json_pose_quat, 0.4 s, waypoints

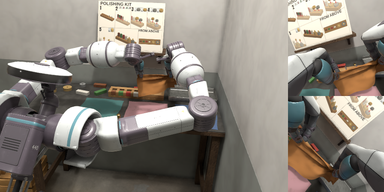R 856 -390 1011, 27 -9 -96, 86 46 20, 0, tips 20 45 154, 26 64 155, 6 64 154. L 785 -230 1007, 30 -13 -94, -86 -47 -21, 0, tips 21 -51 152, 29 -68 155, 6 -72 152. Base. Camera -671 -682 1582, 87 26 -43, 29 -96 3
{"right": {"position": [0.856, -0.390, 1.011], "rotation": [0.142, 0.519, 0.842, 0.032], "gripper": 0.000, "thumb": [0.020, 0.045, 0.154], "index": [0.026, 0.064, 0.155], "middle": [0.006, 0.064, 0.154]}, "left": {"position": [0.785, -0.230, 1.007], "rotation": [0.024, -0.843, 0.512, -0.164], "gripper": 0.000, "thumb": [0.021, -0.051, 0.152], "index": [0.029, -0.068, 0.155], "middle": [0.006, -0.072, 0.152]}, "base": [0.000, 0.000, 0.000]}

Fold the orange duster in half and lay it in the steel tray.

{"right": {"thumb": [0.024, 0.072, 0.145], "index": [0.028, 0.046, 0.148], "middle": [0.007, 0.057, 0.151]}, "left": {"rotation": [0.024, -0.842, 0.512, -0.165], "thumb": [0.024, -0.068, 0.145], "index": [0.029, -0.053, 0.149], "middle": [0.007, -0.070, 0.152]}, "base": [0.074, 0.014, -0.193]}
